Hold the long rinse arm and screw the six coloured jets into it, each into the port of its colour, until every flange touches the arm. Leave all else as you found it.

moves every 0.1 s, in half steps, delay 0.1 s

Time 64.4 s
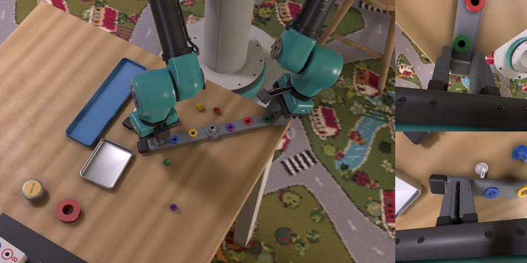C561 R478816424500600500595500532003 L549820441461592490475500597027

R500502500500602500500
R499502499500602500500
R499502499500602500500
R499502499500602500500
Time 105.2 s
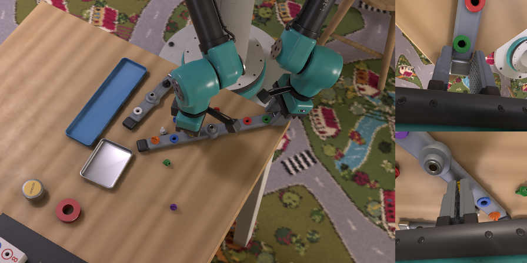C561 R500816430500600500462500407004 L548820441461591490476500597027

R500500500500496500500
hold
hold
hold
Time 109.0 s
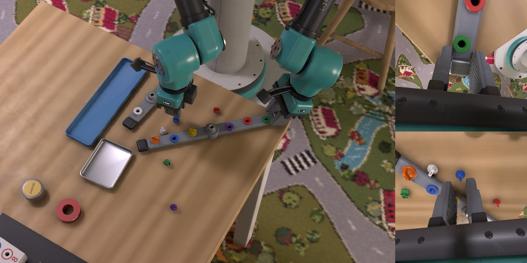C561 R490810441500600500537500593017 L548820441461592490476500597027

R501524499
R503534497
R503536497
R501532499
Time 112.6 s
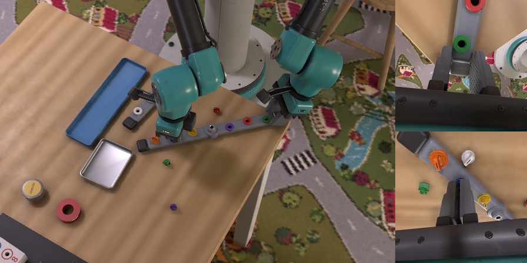C561 R489816426500600500537500593003 L548820441461592490476500597027

R499502501501602499500
R499502501503604500500
R500502500500608500500
R500502500500608500500
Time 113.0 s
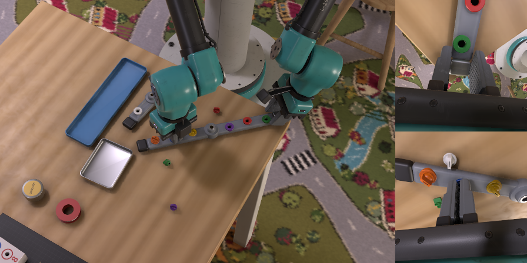C561 R489816426500600500591500542003 L548820441461592490476500597027

R500502500500606500500
R500502500500604500500
R500502500501606499500
R500502500501606499500
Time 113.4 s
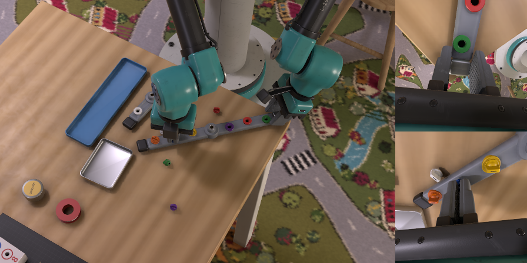C561 R489816426500600500593500464003 L548820441461592490476500597027

R500502500500604500500
R500504500500604500500
R500504500500604500500
R500504500499606499500
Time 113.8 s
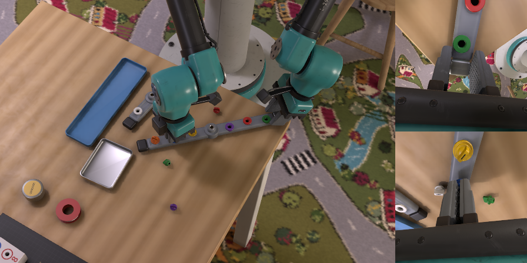C561 R489816426500600500530501405003 L548820441461592490476500597027

R500504500499606499500
R500504500500606500500
R500504500500606500500
R500504500500606500500
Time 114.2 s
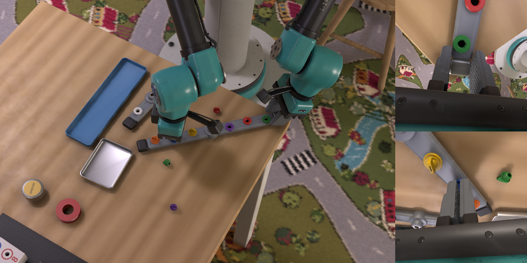C561 R489816426500600500452500412003 L548820441461592490476500597027

R500504500500594500519
R500504500499560499500
R500502500499510499500
R499500499500454500500
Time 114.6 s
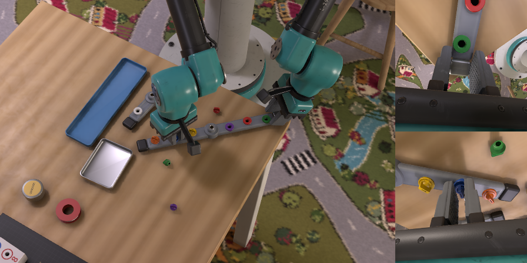C561 R489816426500600500419500442021 L548820441461592490476500597027

R500498500500414500500
R500500500500398500500
R500500500500396500500
R500500500500396500500
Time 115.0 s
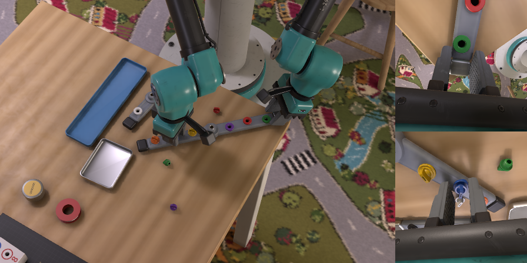C561 R489816426500600500469500405022 L548820441461592490476500597027

R500498500500394500500
R500500500500394500500
R500500500500394500500
R500500500499396501500
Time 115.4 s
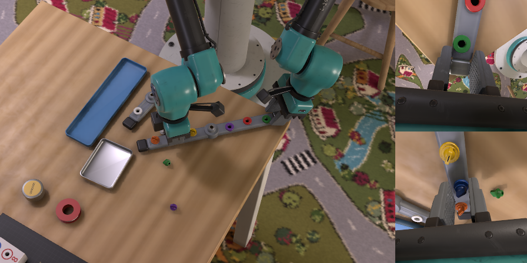C561 R489816426500600500547500412022 L548820441461592490476500597027

R500500500499398501500
R500500500500396500500
R500500500500396500500
R500500500500394500500
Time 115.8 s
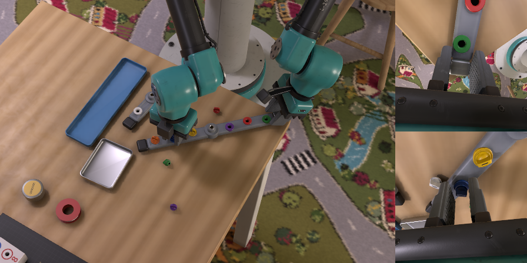C561 R489816426500600500596500471022 L548820441461592490476500597027

R500500500500394500500
R500500500501394501500
R500500500501394501500
R501500499500394500500
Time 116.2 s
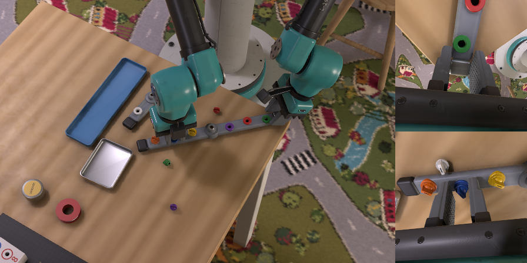C561 R489816426500600501582500557022 L548820441461592490476500597027

R500500500499396499500
R500500500500396500500
R500500500499394501500
R500500500499394501500
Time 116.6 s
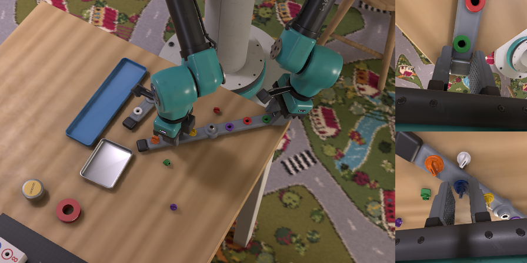C561 R489816426500600500527500596022 L548820441461592490476500597027

R500500500500394500500
R500500500500394500500
R500500500500396500500
R500500500500396500500
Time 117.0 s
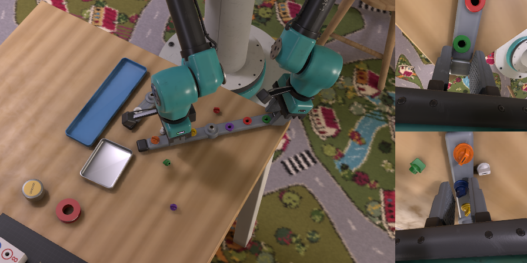C561 R489816426500600500450500586022 L548820441461592490476500597027

R500500500500394500500
R500500500500394500500
R500500500500394500500
R500500500500398500500
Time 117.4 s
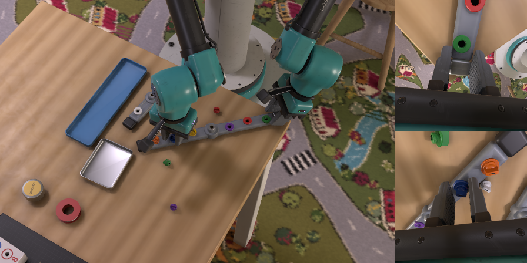C561 R489816426500600500403500524022 L548820441461592490476500597027

R500500500500428500500
R500500500500468500500
hold
hold
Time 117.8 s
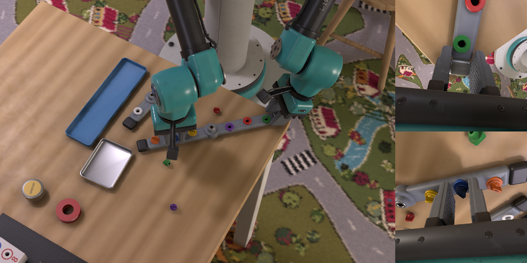C561 R489816426500600501402500481022 L548820441461592490476500597027

R500498500
R500498500500502500478
hold
hold
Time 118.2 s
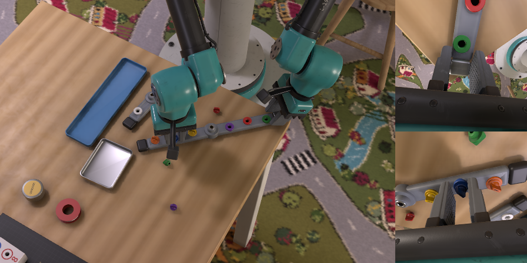C561 R489816426500600501402500482012 L548820441461592490476500597027

hold
hold
hold
R499500499500508500500
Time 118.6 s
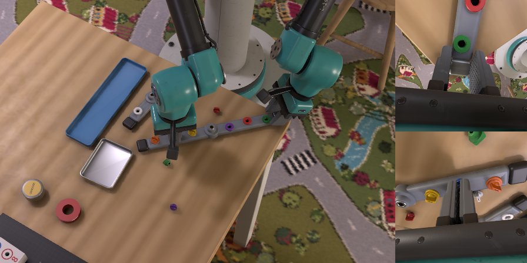C561 R489816426500600501402500482003 L548820441461592490476500597027

R500500500500544500500
R500500500500582500500
R500500500500598500500
R500500500500602500500
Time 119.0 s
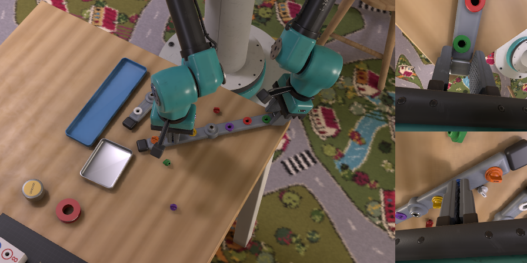C561 R489816426500600500409500542003 L548820441461592490476500597027

R500500500500604500500
R500500500500604500500
R500500500500604500500
R500500500500602500500
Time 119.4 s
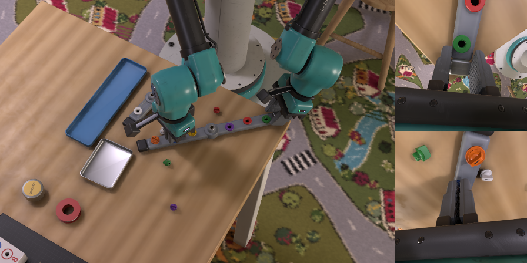C561 R489816426500600500465500594003 L548820441461592490476500597027

R500500500500602500500
R500500500500602500500
R500500500500602500500
R500500500500604500500
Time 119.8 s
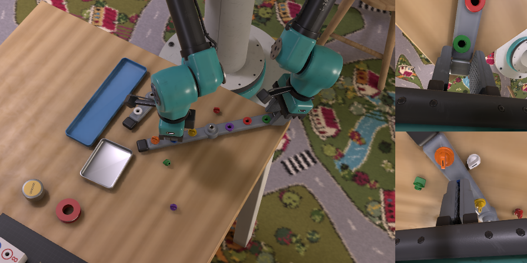C561 R489816426500600500532500595003 L548820441461592490476500597027

R500500500500604500500
R500500500500604500500
R500500500500604500500
R500500500500602500500
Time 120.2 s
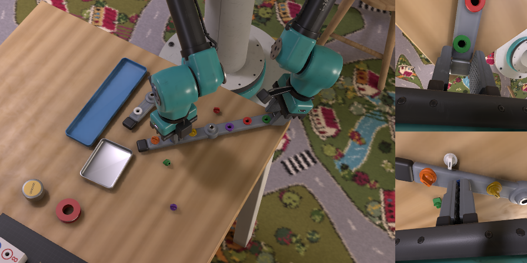C561 R489816426500600500590500544003 L548820441461592490476500597027

R500500500501602499500
R500500500499604499500
R500500500500604500500
R500500500500602500500
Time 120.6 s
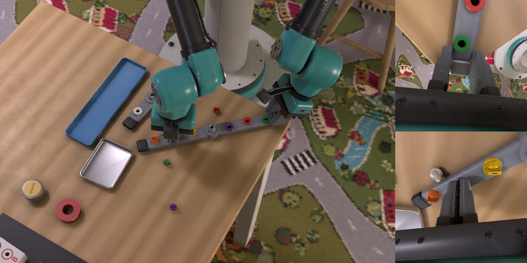C561 R489816426500600500595500469003 L548820441461592490476500597027

R500500500500604500500
R500500500500602500500
R500500500499604499500
R499500499499602499500
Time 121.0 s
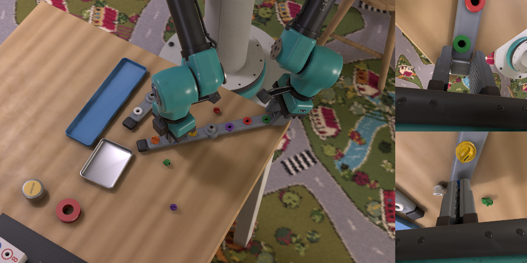C561 R489816426500600500537500407003 L548820441461591490476500597027

R499500499500604500500
R500500500500604500500
R500500500500604500500
R500500500500604500500
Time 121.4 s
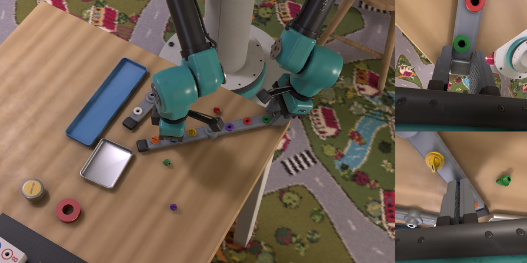C561 R489816426500600500469500405003 L548820441461591490476500597027

R500500500500602500500
R500500500500594500519
R500500500500556500500
R500500500500510500500
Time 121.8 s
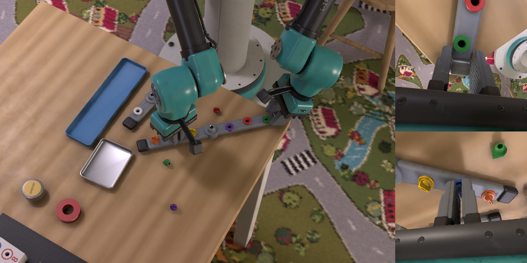C561 R489816426500600500419500442016 L548820441461591490476500597027

R500500500500456500500
R500500500500416500500
R500500500500398500500
R500500500500396500500
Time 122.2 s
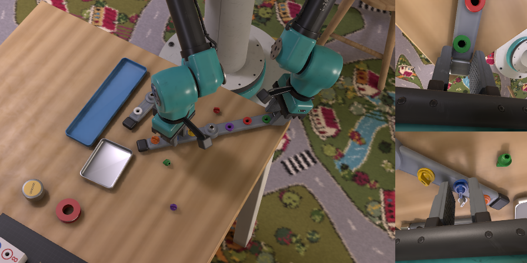C561 R489816426500600500458500409022 L548820441461592490476500597027

R500500500500396500500
R500500500500396500500
R500500500500396500500
R500500500500398500500
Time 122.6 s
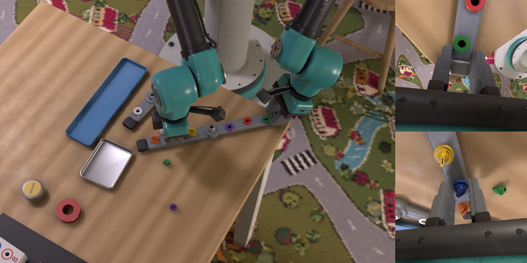C561 R489816426500600500544500410022 L548820441461592490476500597027

R500500500500398500500
R500500500500398500500
R500500500500396500500
R500500500500396500500
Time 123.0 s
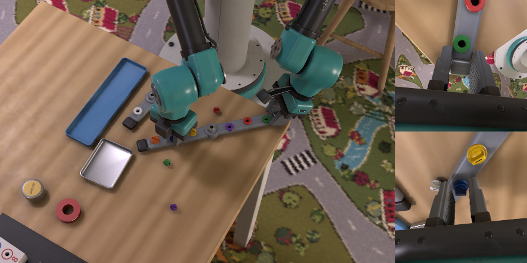C561 R489816426500600500594500467022 L548820441461592490476500597027

R500500500500396500500
R500500500500396500500
R500500500500396500500
R500500500500398500500
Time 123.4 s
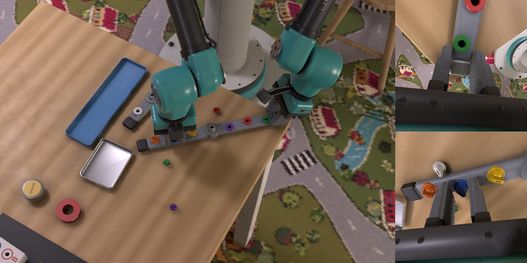C561 R489816426500600500594500534022 L548820441461592490476500597027

R500500500500396500500
R500500500499396501500
R500500500499396501500
R500500500500396500500
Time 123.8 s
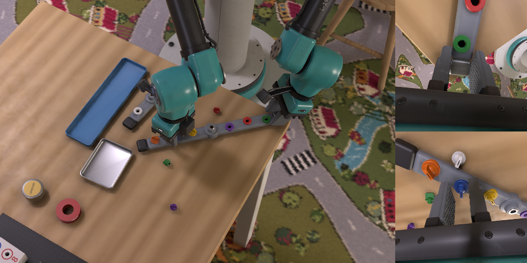C561 R489816426500600500542500591022 L548820441461592490476500597027

R500500500500398500500
R500500500500398500500
R500500500500400500500
R500500500500396500500
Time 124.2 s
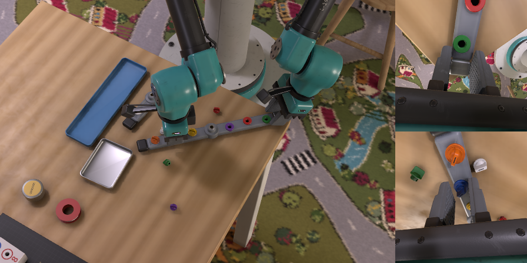C561 R489816426500600500467500594022 L548820441461592490476500597027

R500500500499396501500
R500500500499396501500
R500500500500398500500
R500500500500398500500
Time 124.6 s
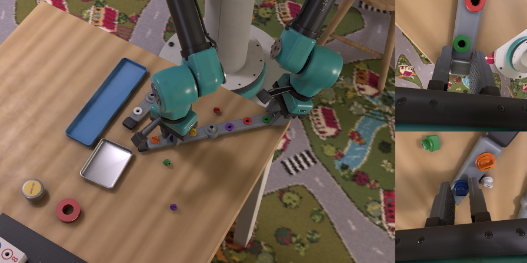C561 R489816426500600500406500535022 L548820441461592490476500597027

R500500500500396500500
R500500500500408500500
R500500500500448500500
hold
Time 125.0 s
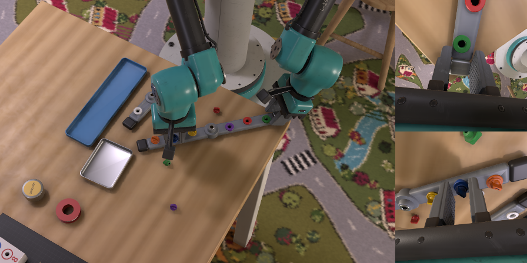C561 R489816426500600500401500484022 L548820441461592490476500597027

hold
R499500499500500500478
hold
R500500500
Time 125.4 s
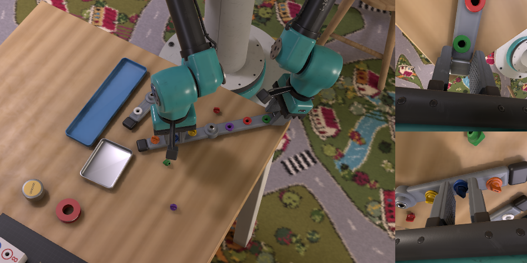C561 R489816426500600500401500483008 L548820441461592490476500597027

hold
R500500500500502500500
R500500500500532500500
R500500500500574500500
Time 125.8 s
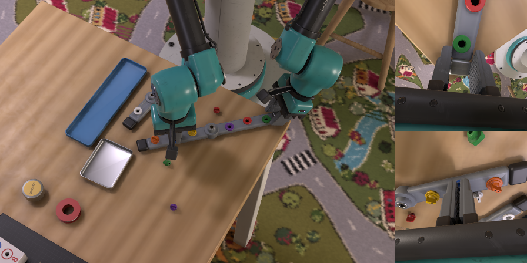C561 R489816426500600500400500492003 L548820441461592490476500597027

R500500500500600500500
R500500500500602500500
R500500500500606500500
R500500500500606500500
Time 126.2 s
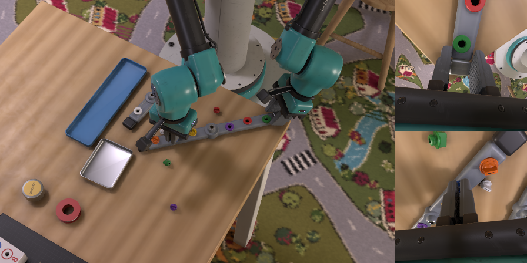C561 R489816426500600500423500564003 L548820441461592490476500597027

R500500500500604500500
R500500500500606500500
R500500500500604500500
R501500501500604500500
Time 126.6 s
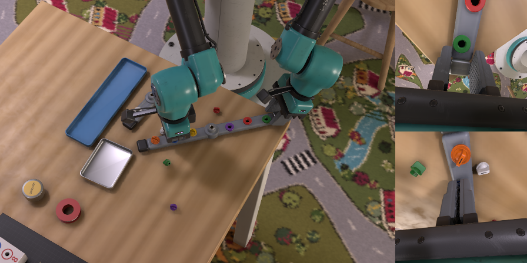C561 R489816426500600500491500600003 L548820441461592490476500597027

R501500501500606500500
R501500499500606497500
R501500499500604497500
R500500500500604500500
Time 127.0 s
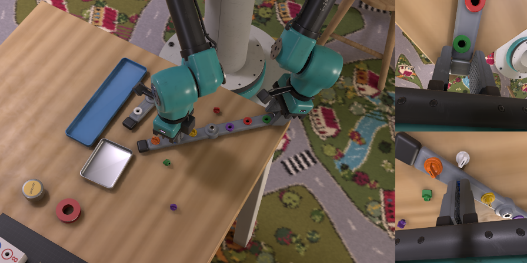C561 R489816426500600500565500576003 L548820441461592490475500597027

R500500500500604500500
R500500500500606500500
R500500500500606500500
R500500500500606500500
